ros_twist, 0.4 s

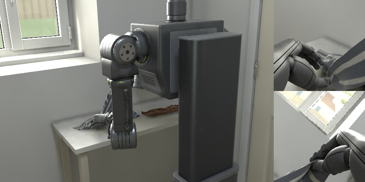R 559 -6 1021, 69 15 -71, 69 14 71, 0, tips 13 34 105, 20 41 105, 4 41 106, -11 39 102, -23 40 92. L 542 82 856, 72 -33 -60, -50 -86 -13, 24, tips 13 -21 105, 18 -58 105, 4 -58 105, -11 -58 102, -24 -59 92. Base. Camera -725 643 1420, 82 -50 -29, -53 -85 -3

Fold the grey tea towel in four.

right_twist: {linear: {x: 0.000, y: 0.000, z: 0.000}, angular: {x: 0.00, y: 0.00, z: 0.00}}
right_gripper: {position: 0.000}
right_thumb: {thumb_x: 0.000, thumb_y: 0.000, thumb_z: 0.000}
right_index: {index_x: 0.000, index_y: 0.000, index_z: 0.000}
right_middle: {middle_x: 0.000, middle_y: 0.000, middle_z: 0.000}
right_ring: {ring_x: 0.000, ring_y: 0.000, ring_z: 0.000}
right_little: {little_x: 0.000, little_y: 0.000, little_z: 0.000}
left_twist: {linear: {x: 0.019, y: -0.007, z: -0.017}, angular: {x: -0.02, y: -0.01, z: 0.02}}
left_gripper: {position: 0.024}
left_thumb: {thumb_x: 0.000, thumb_y: 0.000, thumb_z: 0.000}
left_index: {index_x: 0.000, index_y: 0.000, index_z: 0.000}
left_middle: {middle_x: 0.000, middle_y: 0.000, middle_z: 0.000}
left_ring: {ring_x: 0.000, ring_y: 0.000, ring_z: 0.000}
left_little: {little_x: 0.000, little_y: 0.000, little_z: 0.000}
cmd_vel: {linear: {x: 0.000, y: 0.000}, angular: {z: 0.000}}
